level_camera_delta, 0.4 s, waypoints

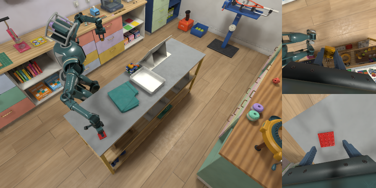R -334 1247 550, 0 100 0, -57 0 82, 86. L -444 1061 1607, 0 100 0, 94 1 35, 30. Base. Camera 2114, 1 80 60, 100 -1 0

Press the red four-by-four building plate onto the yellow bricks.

R504510491499510499500 L500500500500498500491 B501500500
